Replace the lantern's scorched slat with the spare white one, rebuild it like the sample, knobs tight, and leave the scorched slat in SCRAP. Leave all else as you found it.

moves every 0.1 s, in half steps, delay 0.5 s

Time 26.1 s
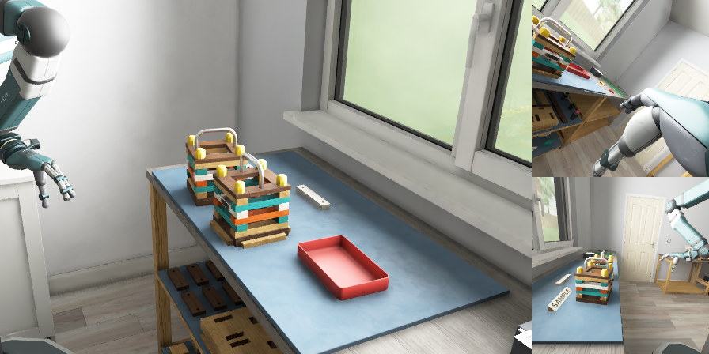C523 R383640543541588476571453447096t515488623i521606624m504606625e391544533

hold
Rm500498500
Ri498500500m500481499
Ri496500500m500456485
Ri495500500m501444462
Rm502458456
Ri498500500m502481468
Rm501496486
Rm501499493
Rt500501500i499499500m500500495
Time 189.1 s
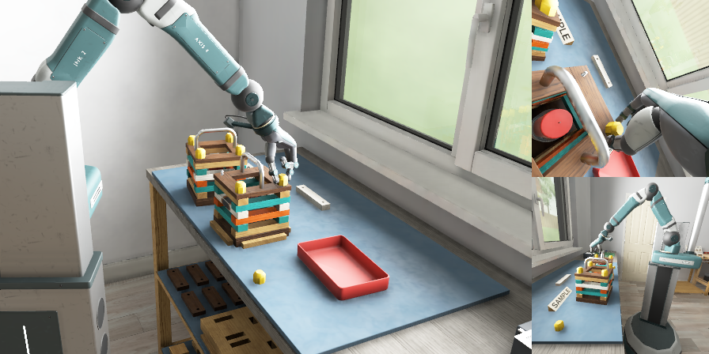C523 R515635575504597477579511561016t515524624i516566625m506543574e430522544

R504500507464444501500t504531487i505472486m500500497
R502498512444406494500t503531487i504471487m500500497
R498498513443398483500t502523492i504480492
R493498513446396473500t500508498i501494498m500500501
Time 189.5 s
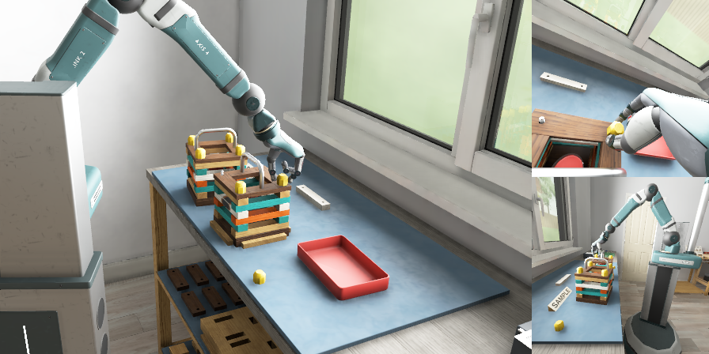C523 R515635575490597523599511496013t515526625i516566626m506543574e430522542

R492500511456412469500t500499500i497502500m500500502
R499500503492482493500t499497500i498503500
R507498496528558521500t499499500
R509500491548594529500
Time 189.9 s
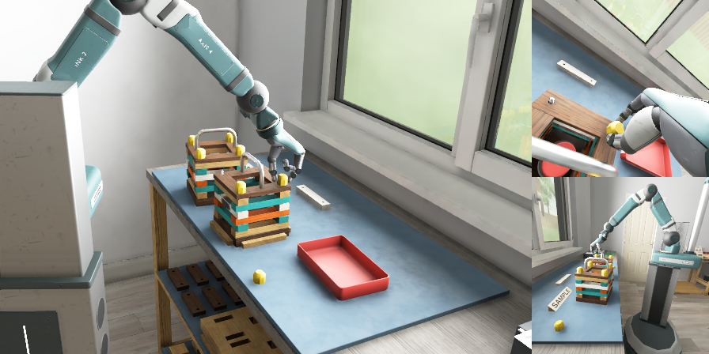C523 R515636575489599496594511532011t516528624i517563624m506543571e431523543

R505500488553602521500i500498501m500500502
R499500487559600511500t500508499i500497500m500500501
R498500488554586502500t502524493i503481494m500500498
R501500497512518500500t504537485i505468485m500500497
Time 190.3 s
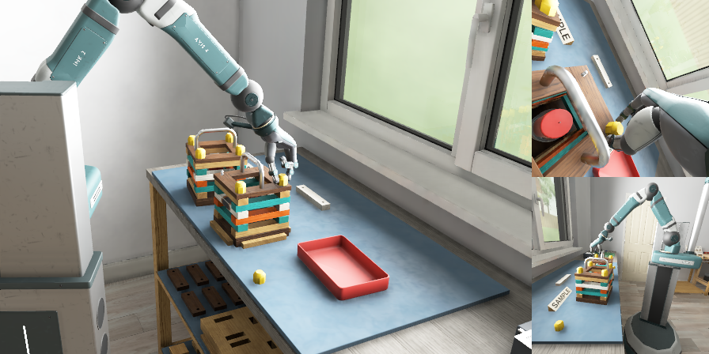C523 R515635575504597478579510561015t516525624i516566624m506543573e429522544

R504498507463442500500t506540481i506465481m500500497
R503498514444406494500t507540481i506464481m500500497
R499498514444398485500t505531488i503472488
R493500513447396474500t501511497i501490497m500500501
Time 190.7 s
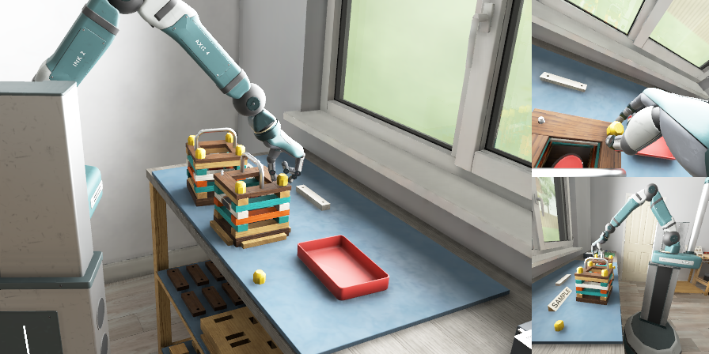C523 R515635575490597523599511496013t515526624i516566625m506543574e430522542

R492502511452404467500t500499500i501502501
R493502508470440478500t500498499i500503500
R496500502
hold
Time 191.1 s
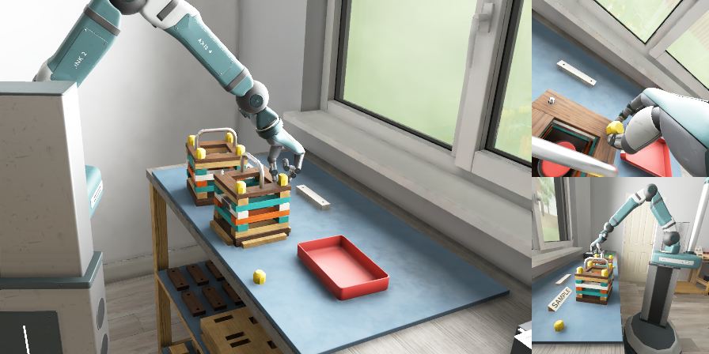C523 R515635575489599496594511532010t514528624i516563624m506544570e431523543

R500500500500500500500
Rt500502500
Rt501499501i498504501m500500503
R501500502504508503500t501505500i498499500m500500502
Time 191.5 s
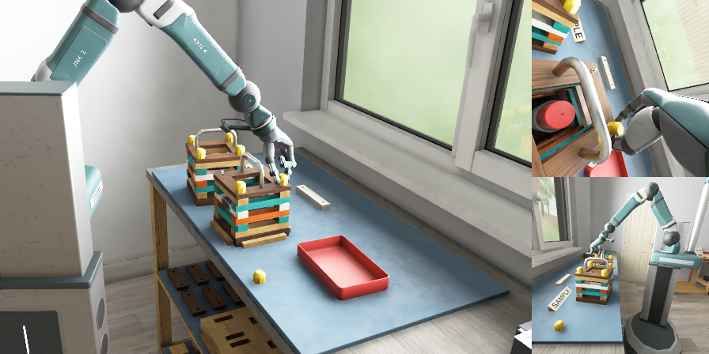C523 R515635575517594469566512574015t514525624i517566625m506543571e429522544

R505498497520542516500t502510498i500493498m500500499
R510496492539578529500t501499500i499501500m500500501
R509498491549598528500i499504501
R505498488554602520500t501505499i500499500
R501500486559602511500t502524494i502480494m500500498
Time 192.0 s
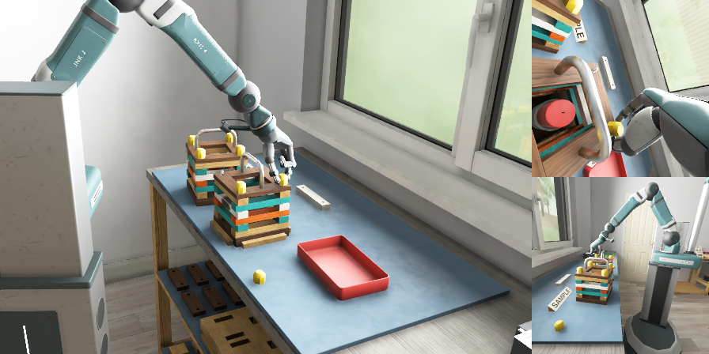C523 R515635575517594470566512574016t514524624i516568625m506543573e429522544

R499502485552586503500t504537485i505466485m500500497
R501500497511516499500t505540481i506465482m500500497
R504498507465442499500t506540481i506464482m500500497
R504498511444406494500m500500497
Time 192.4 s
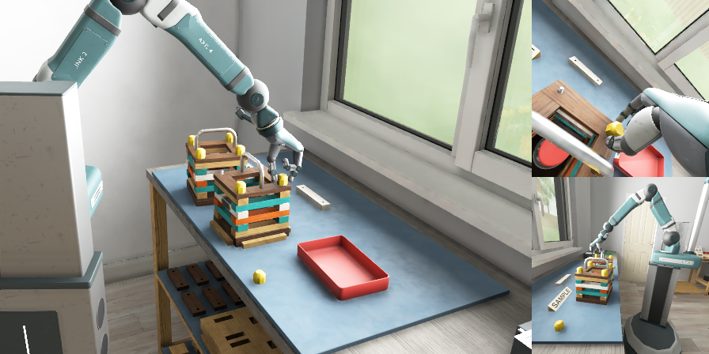C523 R515635575489599498595511530017t515524624i515569625m506543574e431523543

R501498513444398485500t505530488i504472488m500500498
R493500513447396474500t501511497i501491497m500500501
R491502509456412469500t500500499i501502500m500500502
R499500503490480494500t498499499i501503500
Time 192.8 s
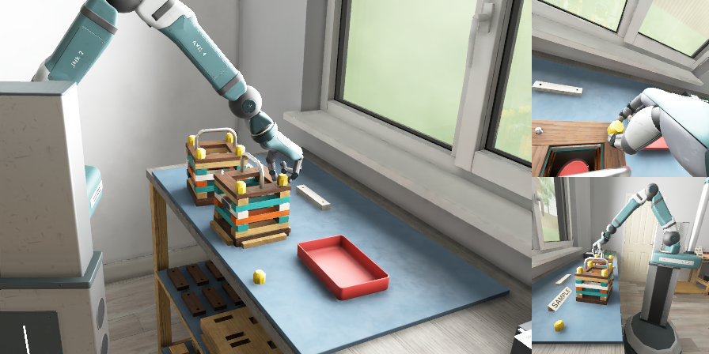C523 R515635575490597521599511499010t514529623i517564624m506543571e430522541

R507498496528556521500i501502500
R509498491548594529500
R505500488553602521500t501499501i498499501m500500504
R500500488558600509500t502505500i499497500
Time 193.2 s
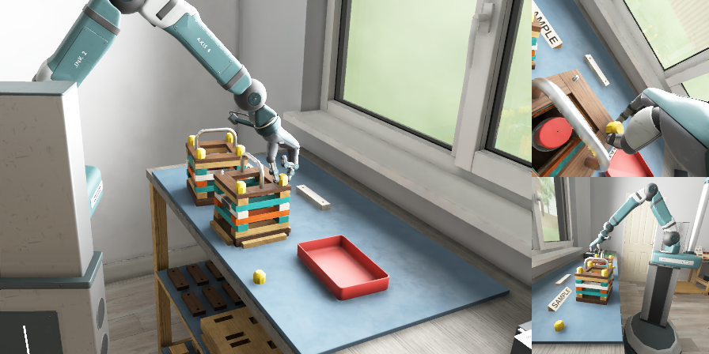C523 R515635575505597476577511562011t515527624i516564624m507543569e430523544

R498502488553586501500t504522494i502483494m500500501
R500500496512518500500t505536486i505469486m500500497
R504498507463444500500t506539482i506466483
R503498514444406494500t505539482i505464482m500500497
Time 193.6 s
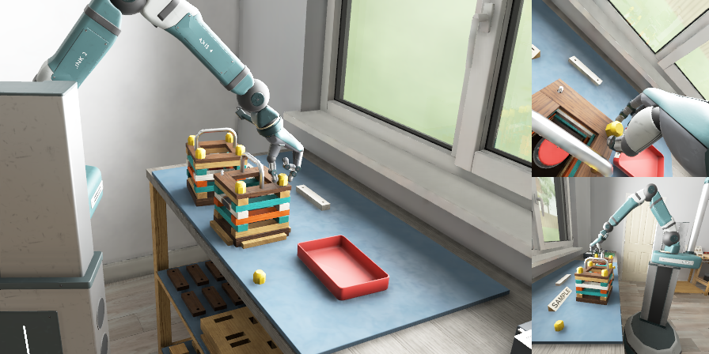C523 R515635575489599498595512530015t513525623i517567624m506543571e431523543

R499498514444398485500t504531488i504473488
R493500513447396474500t501511497i502491497m500500501
R491500509456412469500t500499499i500502500
R499500503492482493500
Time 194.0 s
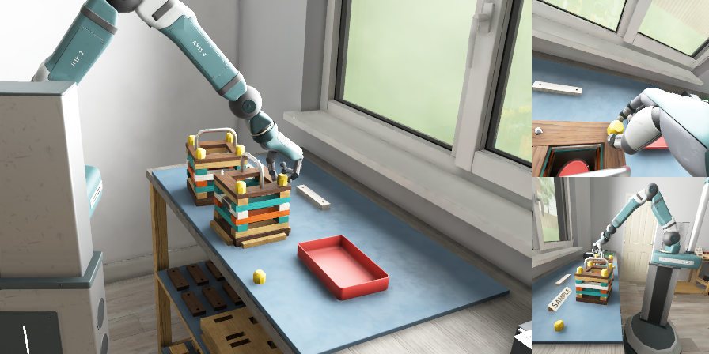C523 R515635575489597521599511499010t514529624i517564624m507543572e430522541

R507498496528556521500
R509498491548592529500t500501500
R505498488553602521500t502506500i500498500m500500503
R499500487559602511500t504522494i502483495m500500501
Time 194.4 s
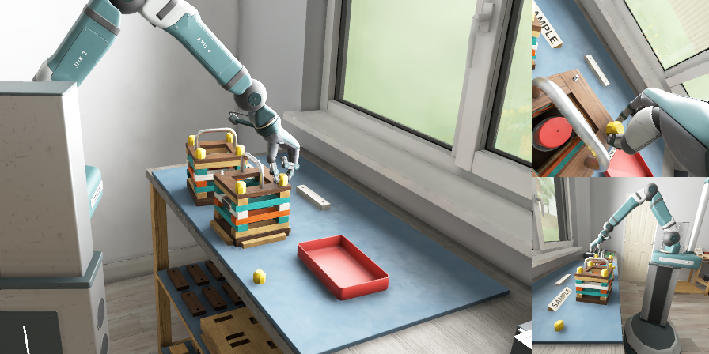C523 R515635575506597476577511563011t514527624i516564624m507543570e430523544

R498502488554586502500t505536486i504469487m500500497
R501502497511518499500t505536485i505468485m500500497
R504498507463444500500t505534486i504469486m500500497
R502498512444406494500t504526490i502476490m500500497
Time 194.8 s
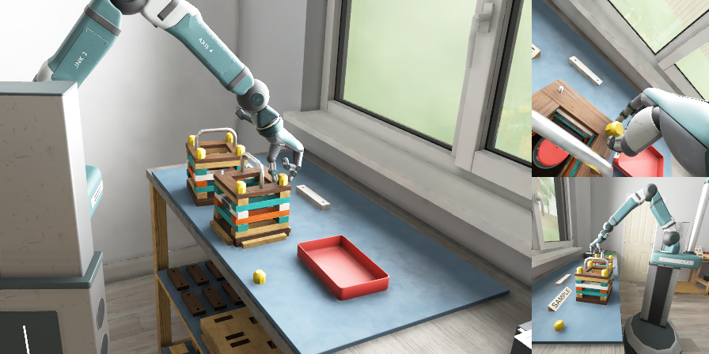C523 R515635575489599498595511530015t514525624i516566624m507543571e431523543

R498500513444398485500t502518495i502484495m500500498
R492500511447396474500t499507499i501495499m500500501
R491502509454410470500t498499500i502501500
R499500503490480494500t497498500i501502500
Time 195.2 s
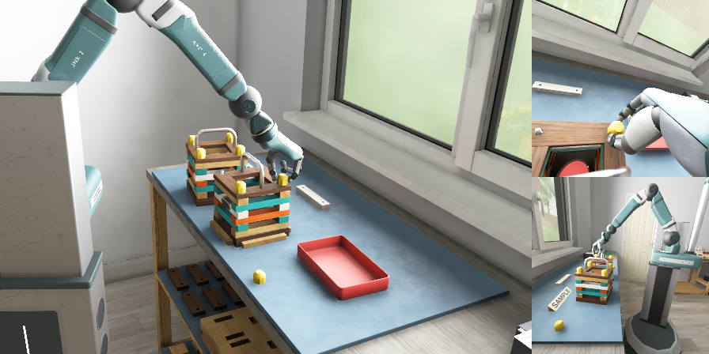C523 R515635575490597521599511499010t514528624i517564624m507543570e430522541

R507498496528556521500t498499499
R510500490547594527500
R505500488553602521500t501505499i499500500m499500504
R499500487558602509500t502517497i500490498m500500502
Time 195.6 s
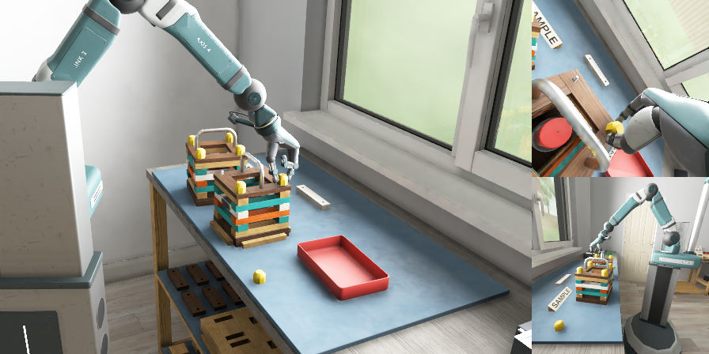C523 R515635575505597476577511562012t517527624i516564624m507543569e430523544

R498500488553586501500t503528492i502478493m500501499
R501500497511516499500t505538484i505468485m500500497
R504498507463444500500t505535485m500500497
R504498511444406494500t504528489i504475490m500500497
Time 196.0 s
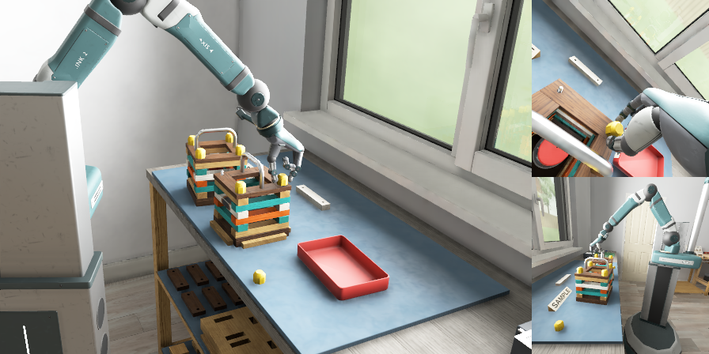C523 R515635575489599498595511530015t514525624i517566624m507543570e431523543

R501498513444396485500t502523492i503480493
R495500512447396474500t500508498i501493498m500500501
R494502510456412469500t499499500i499501500
R499500503490480494500t499498500i500503500
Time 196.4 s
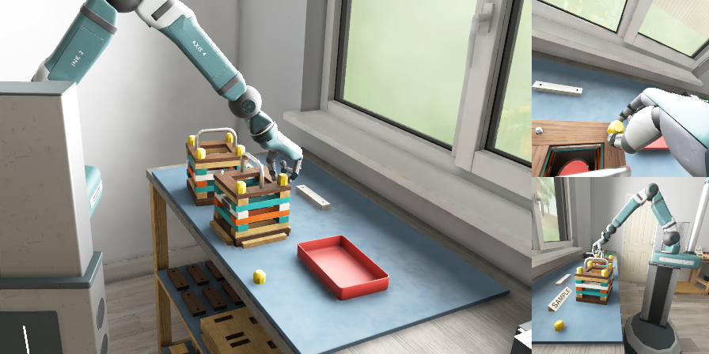C523 R515635575490597521599511499010t514529624i516564624m506543570e430522541

R507498496527554520500
R510500492547592527500
R506500490553600521500t500501500i499497501m500500505
R499500487559602511500t501509499i500497500
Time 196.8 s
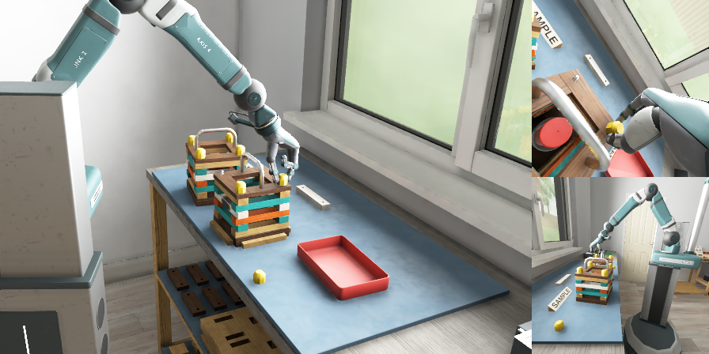C523 R515635575505597477578511562011t516528624i516564624m507543568e430523544

R498500488554586502500t503525492i503482494m500500501
R501500497511518499500t505538483i506469485m500500497
R504498507463444500500t506540480i506465482
R504496511444406494500t506540481i506464482m500500497
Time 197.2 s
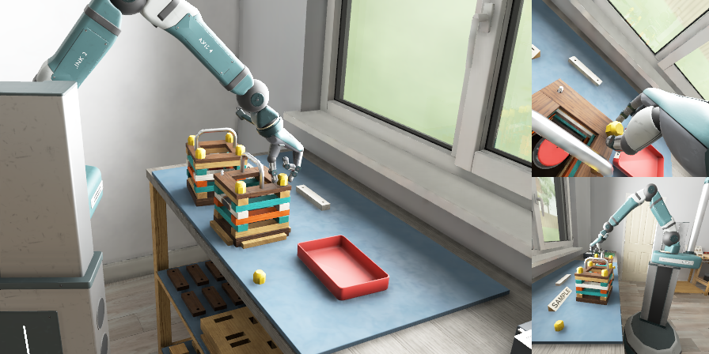C523 R515635575489599498595511530015t514525624i516567624m507543569e431523543

R501498513444396485500t504532487i505472488
R495500512447396474500t501511497i501490497m500500501
R492500511450404468500t499499499i499502500
R493500508470440478500t498498499i500503500
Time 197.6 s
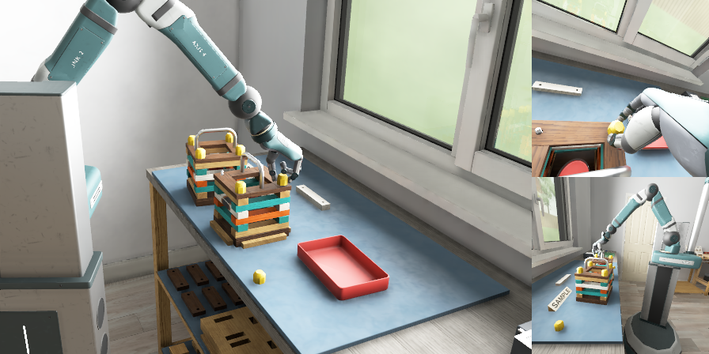C523 R515635575490597521599511499009t515529624i516564624m507543571e430522541

R497500504488478491500
hold
Ri500499500
Rt500502500
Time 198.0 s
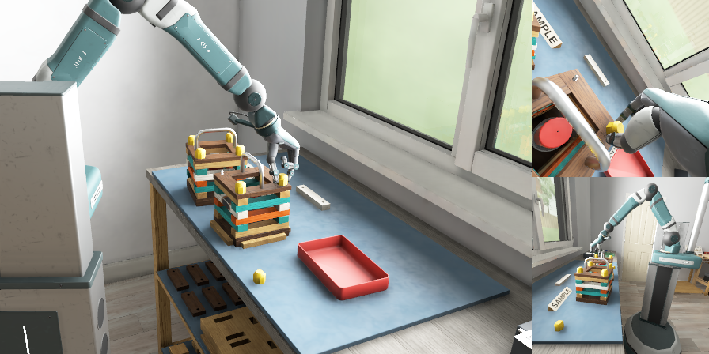C523 R515635575506597476577511563011t516528624i515564624m507543570e430523544

hold
R504498498512522509500t500503500
R509496495530562525500
R510498492544590531500t500503500
R508500489551600527500t500503500
R502500487556602515500t501500500i500494501m499500504
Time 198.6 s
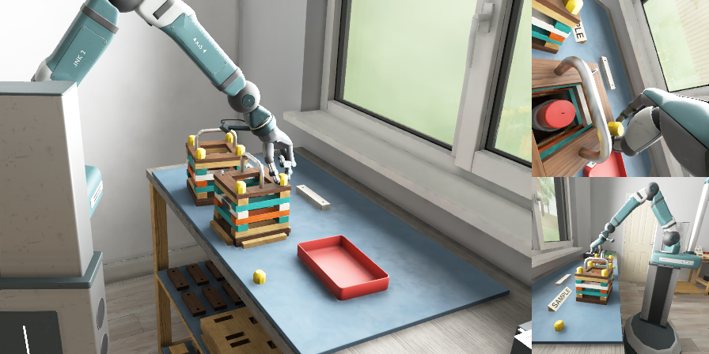C523 R515635576518594470566512575015t515525624i516566624m507543571e429522544

R499500485559600504500t502515496i501489497m500500502
Rt504531489i504475490m500501499
R501500502485476501500t506541481i507465481m500500497
R503498510451420497500t505533486i506471486m500500497
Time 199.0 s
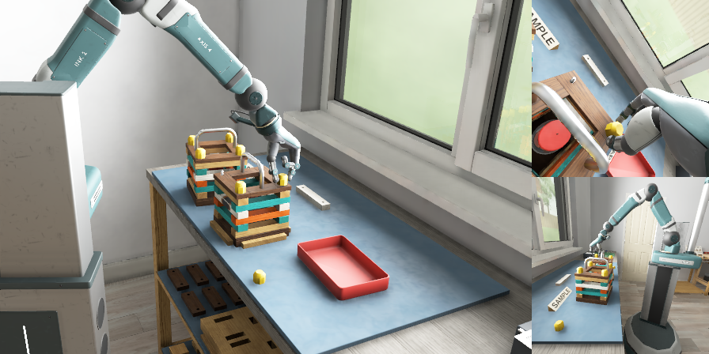C523 R515635575495599486588511546014t514525624i516566624m507543571e431523543

R501498513444400490500t503526491i504478491m500500497
R496498514446398480500t501514496i502489496m500500499
R492500511449398469500t499500500i500500501m500500501
Rt499498499i500502500m500500502
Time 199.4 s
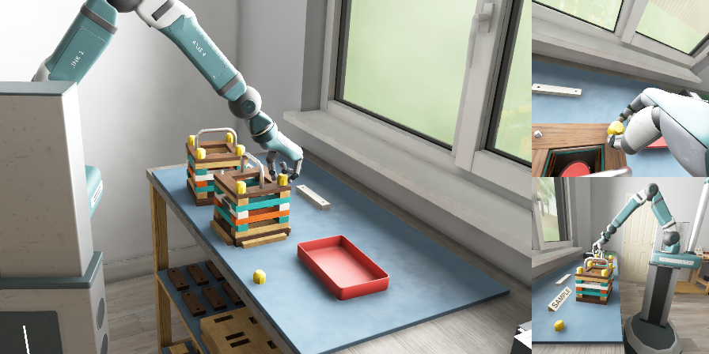C523 R515635575492596528599511490011t514528624i515564625m507543572e429522541

R504498500512522509500i500502500
R510498492540580528500t499500500
R508500489551600527500
R500500488556602515500t500499501i500494501m500500504
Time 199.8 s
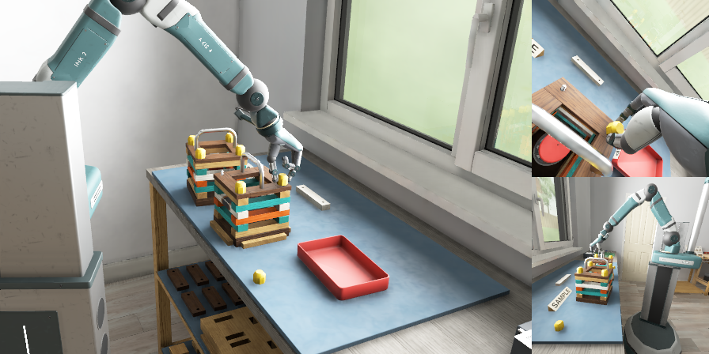C523 R515635575496599485587511549011t516528624i515564624m507544569e430523544

R499500487560600506500t501507499i501495500m500500503
Rt502524493i503480493m499500500
R501500502485476501500t504538484i506468483m500500497
R501498511451420497500i506467483
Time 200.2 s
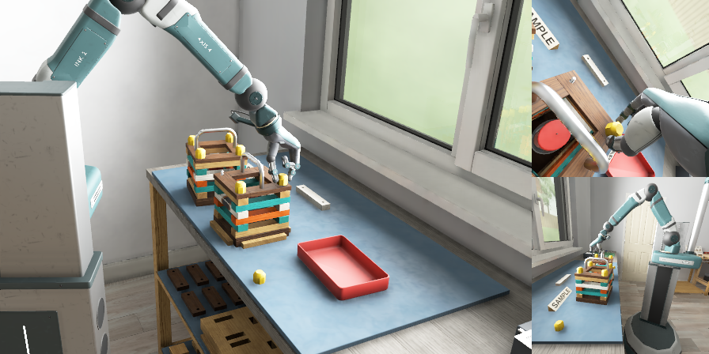C523 R515635575495599486588511546015t515524624i515566624m507544571e431523543

R500498512443400488500t503529489i504474489m500500497
R495498512447398479500t501515496i502487496m500500499
R491500509449398469500t500500499i499500500m500500501
R495500507472444481500t500498500i497502500m500500502
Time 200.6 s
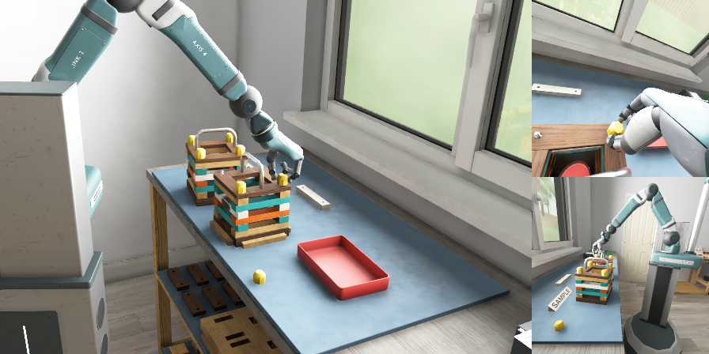C523 R515635575492596528599512489012t515527624i516564625m506544573e430522541

R504500498512522509500t499498500i498502500
R510500492539580526500
R508500489551600527500i500501500
R500500488556602515500t500501500i500497500m500500503
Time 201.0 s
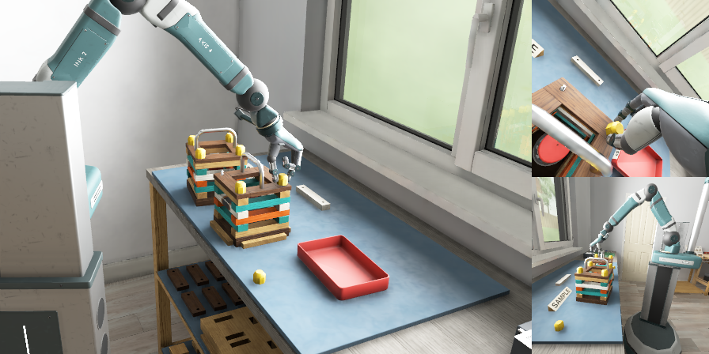C523 R515635575496599485587511549011t515527624i519563625m506544570e430523543

R497500486559600504500t500501500
R498500492534554500500i499502500
R501500502485476501500t502516496i502487496m500500499
R503498510451420497500t503531489i505472488m500500497
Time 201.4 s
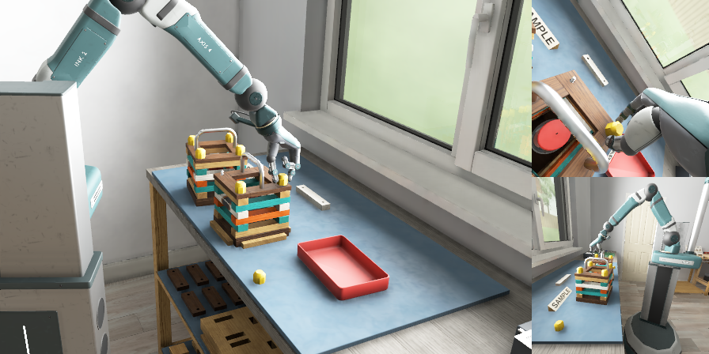C523 R515635575495599486588511546015t515524624i516566625m506544572e431523543

R501498513444400490500t505540481i507462480
R496498514447398479500t501521493i503481493m500500499
R491500512449400469500t499499500i500502500m500500502
R495500507473444480500t499497500i500504500
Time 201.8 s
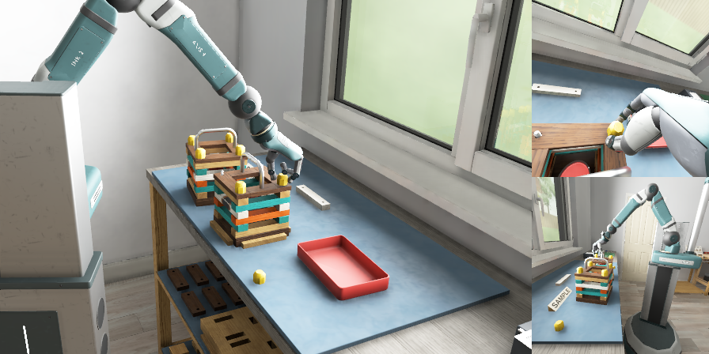C523 R515635575492596528599511490015t515525624i515566625m506543574e429522541

R504498498510524510500
R508498493540580528500
R508500489550600525500
R502500487556602515500i500493501
